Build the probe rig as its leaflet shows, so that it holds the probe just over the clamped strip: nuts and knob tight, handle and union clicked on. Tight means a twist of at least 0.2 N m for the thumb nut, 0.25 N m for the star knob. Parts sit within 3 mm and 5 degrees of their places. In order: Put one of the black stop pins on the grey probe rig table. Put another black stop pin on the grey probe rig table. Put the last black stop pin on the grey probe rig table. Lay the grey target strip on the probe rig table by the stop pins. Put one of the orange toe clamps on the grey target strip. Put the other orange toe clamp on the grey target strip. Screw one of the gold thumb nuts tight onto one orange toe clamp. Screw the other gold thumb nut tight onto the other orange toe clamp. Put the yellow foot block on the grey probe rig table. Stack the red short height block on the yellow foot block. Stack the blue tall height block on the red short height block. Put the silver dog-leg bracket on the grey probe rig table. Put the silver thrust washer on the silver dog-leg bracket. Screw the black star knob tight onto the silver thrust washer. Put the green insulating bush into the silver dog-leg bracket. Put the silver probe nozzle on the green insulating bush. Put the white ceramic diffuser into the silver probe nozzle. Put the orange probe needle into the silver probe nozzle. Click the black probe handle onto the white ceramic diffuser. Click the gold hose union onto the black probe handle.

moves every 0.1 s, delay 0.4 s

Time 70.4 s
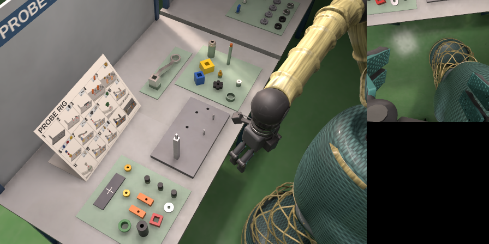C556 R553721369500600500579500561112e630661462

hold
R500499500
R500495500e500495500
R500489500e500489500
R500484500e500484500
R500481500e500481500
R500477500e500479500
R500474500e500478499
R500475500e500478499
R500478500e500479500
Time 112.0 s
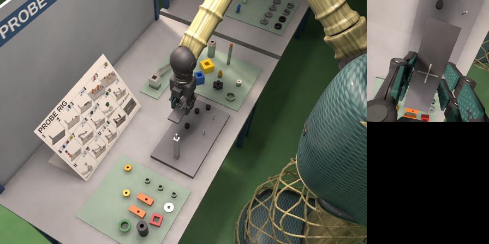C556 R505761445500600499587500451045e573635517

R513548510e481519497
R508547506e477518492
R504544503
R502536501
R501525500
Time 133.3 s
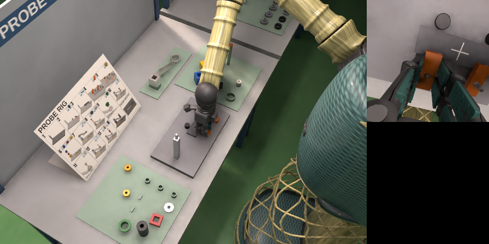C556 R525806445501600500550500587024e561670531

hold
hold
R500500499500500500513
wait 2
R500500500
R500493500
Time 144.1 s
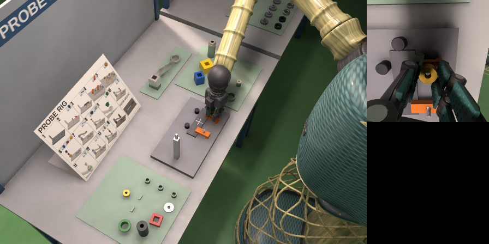C556 R537804464500600500553500415024e584681554

R500501500500552499500
R500500500500552500500
R500500500500553500500e503510503
R500500500500553500500
R500500500500552500500
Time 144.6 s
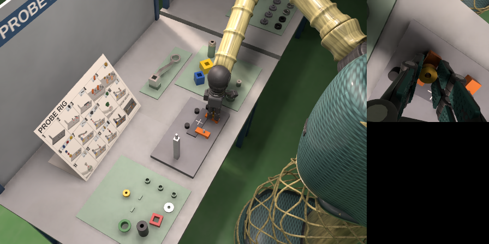C556 R537804464500600500460500408024e585685556

R500500500500552499500
R500500500500548500500e504509505
R500500500500531500500
hold
hold
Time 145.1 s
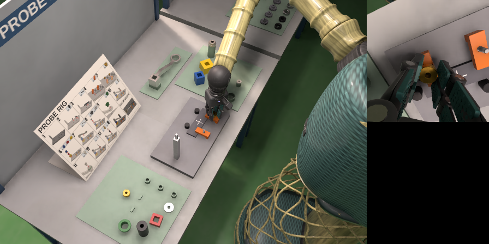C556 R537804464500600500404500472024e586688557

hold
R500500500500500499510
hold
hold
hold
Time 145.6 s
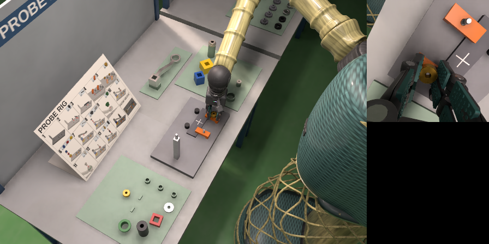C556 R537804464500600500402500519024e587690559

R500500499500488501500
R500500499500468501500
R500500499500454500500
R500500499500449500500
R500500500500448500500e498495497
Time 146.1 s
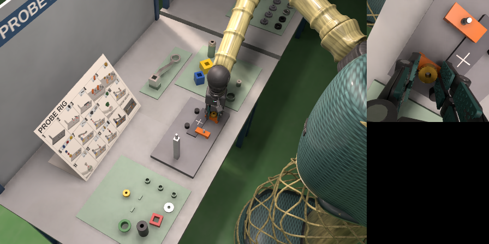C556 R537804464501600500402501519035e587690558

R500499500500448500500
R500500500499448500500
R500500499499448500500
R500500499500448500500e498495498
R500499500500448501500
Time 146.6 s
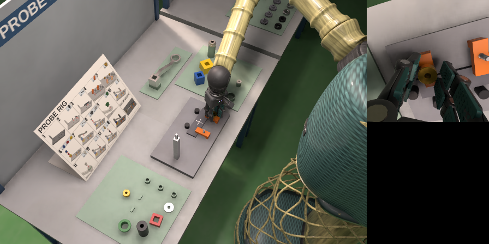C556 R536804464500600500418500443035e585687557

R501499500500448501500
R501499500500448500500
R500500499500449500500
R499500499500449500500e498496498
R500500500500448500500
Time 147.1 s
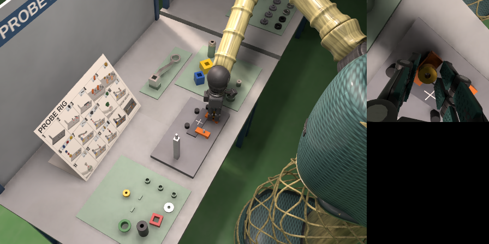C556 R537804464500600500510500400035e584682555

R500500500499448500500
R500500500499448500500
R500500499500449500500e497495497
R500499499500449500500
R500499500500448500500
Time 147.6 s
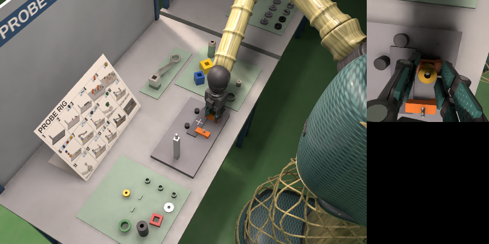C556 R537804464501600500582499443035e583680553

R500500500500448501500
R500500499500448501500e499496498
R500500499500448500500
R500500500500448500500
R500500500500449500500
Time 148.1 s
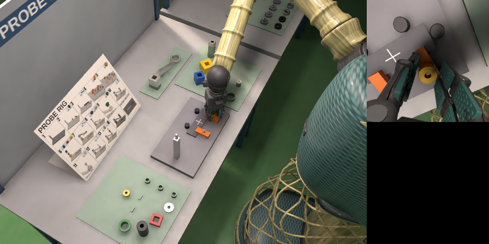C556 R537804464501600500594499535035e582676551

R500499499500449500500e498496498
R500499499500448500500
R500500500499448500500
R500500500499448500500
R500500500500453500500e499496498
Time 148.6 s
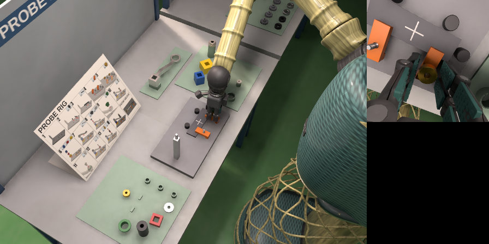C556 R537804464501600500525500597035e580673549

R500500499500472500500
R500500499500490500500
hold
hold
R500499500500501500478
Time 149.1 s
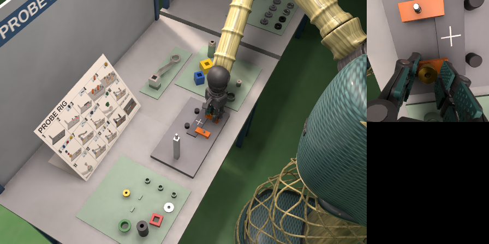C556 R537804464501600500437501577035e579671548

hold
hold
hold
R500500499500504500500
R500500499501523500500
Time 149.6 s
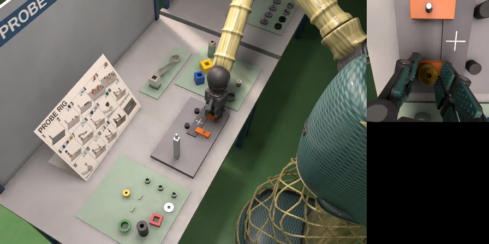C556 R537804464501600500430501572033e579671548

R500500500501542500500
R500500500500550500500e503507504
R500500500500552500500
R500500500501552500500e502507504
R500500500501551500500
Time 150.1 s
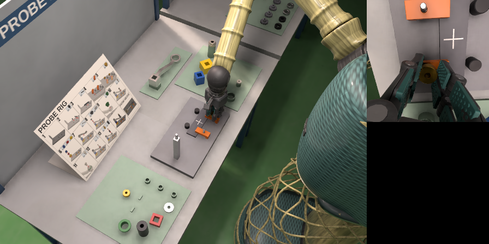C556 R537804464501600500441500581025e579671548

R500500500501551500500
R500500500501552499500
R500500500501552499500e502507505
R500500500501552500500
R500500501501552500500
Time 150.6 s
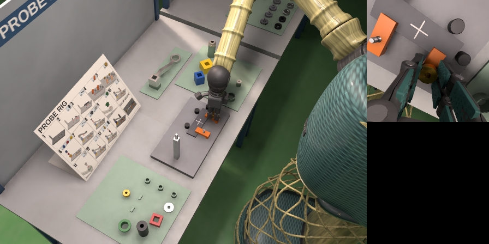C556 R537804464501600500540500591025e581674550

R500500501500551499500
R501500501500552499500e503507503
R501500501501552499500
R501500501501552499500e502507504
R501500501501551499500
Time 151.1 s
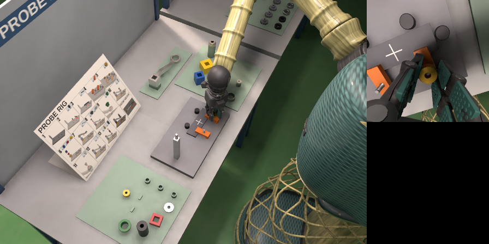C556 R537804464500600500596500528025e582677552

R501500501500552499500
R501500501500552499500e502507502
R501500500500552499500
R501500500500552499500
R501500500500552499500e503508505
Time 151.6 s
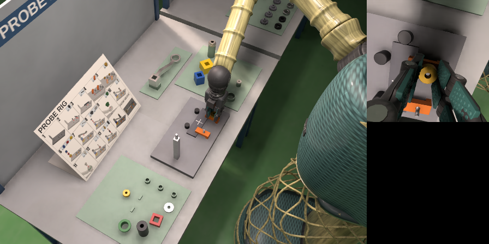C556 R537804464500600500572500431025e584681554

R501500500500552499500
R501500500500551499500
R501500500500551499500
R501500500500552499500e504509505
R501500500500552500500
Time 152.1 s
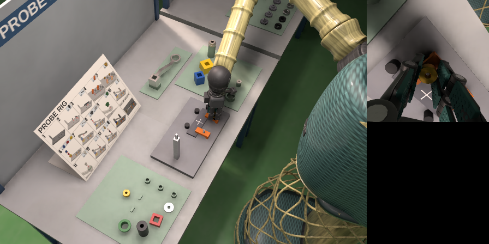C556 R537804464500600500493500400025e584684555

R501500500500552500500
R501500500500552499500
R501500500500551499500e503509503
R501500500500536500500
R501500500500516500500
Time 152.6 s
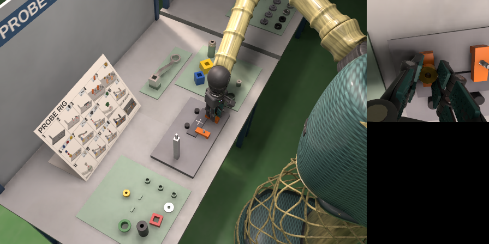C556 R537804464500600500414500448025e586688557

hold
hold
R501500500500499499510
hold
R500500499
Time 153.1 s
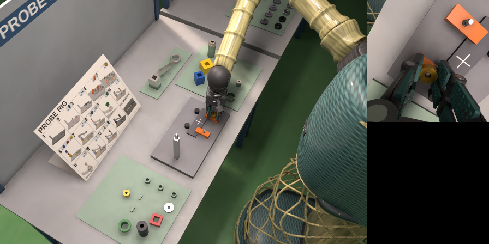C556 R537804464500600500401500517025e587691558

hold
R500500499500494500500
R500500500500475501500
R500499500500457501500
R500499499500449500500e497494497
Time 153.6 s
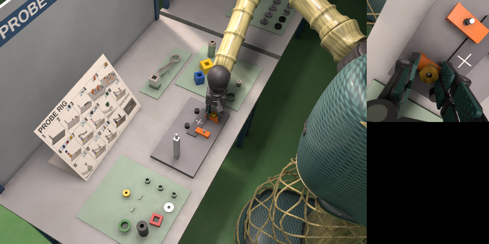C556 R537805464501600500401501517035e587691558

R500500499500448500500
R500500500500448500500
R500499500500448500500
R500499500500448500500e498494497
R501500499499448500500
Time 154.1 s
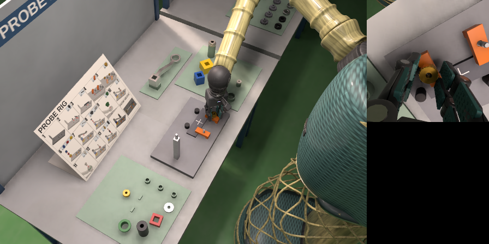C556 R537804464500600500407500464035e586688557

R500500500499448500500
R500499500500449500500
R500499500500449500500e498495497
R500500499500448500500
R500500500499448500500
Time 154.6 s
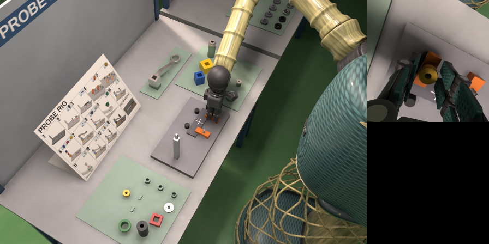C556 R537805464501600500477500403035e585685556

R500499500499448500500
R500499500500448501500
R500500499500448501500e497496496
R500500499500449500500
R500500500500449500500
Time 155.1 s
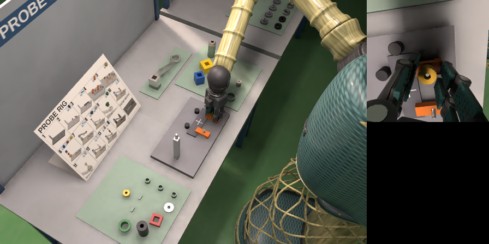C556 R537804464501600500567499425035e583681554

R500499500500448500500e498495497
R500499499500448500500
R500500499500448500500
R500500499500448500500e497495496
R500500499500448500500
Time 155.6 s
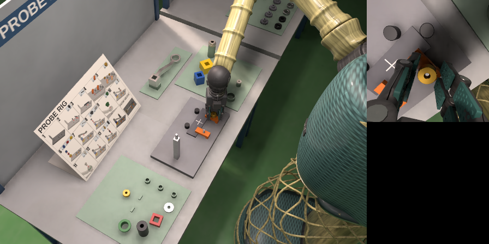C556 R537804464500600500598500521035e582677552

R500499500500448500500
R500499500500448500500e498495497
R499499499500449500500
R500500500500448500500
R500500500500448500500
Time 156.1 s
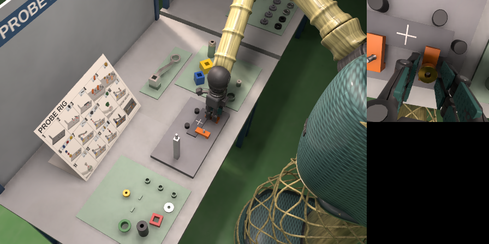C556 R537804464501600500538500593035e580673549

R500500500500450500500e499497498
R500499499500466500500
R500500500500486500500
R500500500
hold
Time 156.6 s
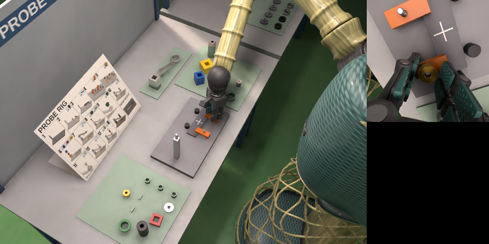C556 R537804464501600501454500589035e579671548

R500499499500500500478
hold
hold
hold
R500500500500502500500
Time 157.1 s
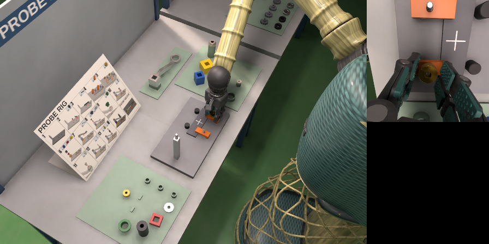C556 R537804464501600501429500570035e579671548

R500500500500518500500
R500500500500538500500
R500500500500549500500
R500500500500551499500e502507504
R500500500500551499500
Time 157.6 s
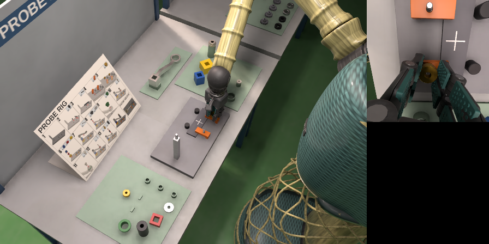C556 R537804464500600501430500571024e579671548

R500500500501552500500e502507504
R500500500501552500500
R500500500500552500500
R500500500501552499500
R500500500501552499500e502506504
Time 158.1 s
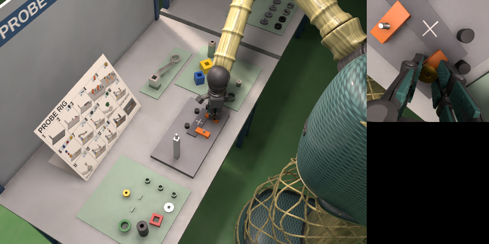C556 R537804464501600500505500600024e580673549

R500500500501552499500
R500500500501552499500
R500500500501552499500e502505504
R500500500501552499500
R501500500501552499500
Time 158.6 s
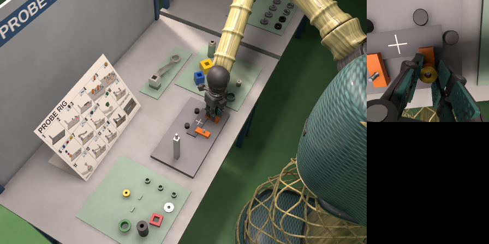C556 R537804464501600500590499544024e582677552

R501500500501552499500e502506504
R501500500500552499500
R501500500500552499500
R501500500500552499500
R501500500500552499500e503507503
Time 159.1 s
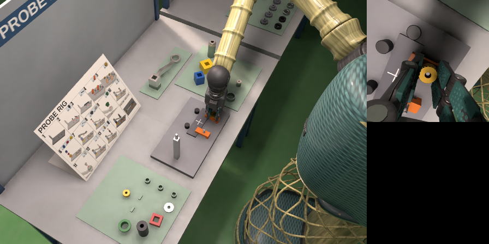C556 R536804464501600499591499459024e583679553

R501500500500552499500
R501500500500552499500e503508504
R501500500500552499500
R501500500500552499500
R501500500500552499500e503508504
